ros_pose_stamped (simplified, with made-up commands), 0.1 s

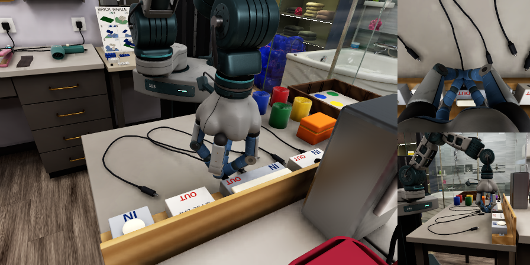R 538 293 56, -3 -3 -100, 4 100 -3, 6, tips 0 -11 154, 9 0 153, 0 14 155, -14 0 155. Base. Camera 908 334 360, -83 -20 -53, -26 96 5
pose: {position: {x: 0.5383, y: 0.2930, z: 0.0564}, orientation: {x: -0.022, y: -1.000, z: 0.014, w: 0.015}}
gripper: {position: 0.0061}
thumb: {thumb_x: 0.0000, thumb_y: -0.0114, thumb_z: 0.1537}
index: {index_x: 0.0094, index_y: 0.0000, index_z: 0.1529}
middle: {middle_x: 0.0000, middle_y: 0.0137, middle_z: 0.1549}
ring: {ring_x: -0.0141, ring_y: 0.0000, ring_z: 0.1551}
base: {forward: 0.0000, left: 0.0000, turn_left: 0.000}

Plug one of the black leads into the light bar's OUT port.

pose: {position: {x: 0.5441, y: 0.2988, z: 0.0563}, orientation: {x: -0.022, y: -1.000, z: 0.012, w: 0.013}}
gripper: {position: 0.0000}
thumb: {thumb_x: 0.0000, thumb_y: -0.0004, thumb_z: 0.1467}
index: {index_x: -0.0077, index_y: 0.0000, index_z: 0.1409}
middle: {middle_x: 0.0000, middle_y: -0.0083, middle_z: 0.1399}
ring: {ring_x: 0.0089, ring_y: 0.0000, ring_z: 0.1401}
base: {forward: -0.0002, left: 0.0000, turn_left: 0.000}
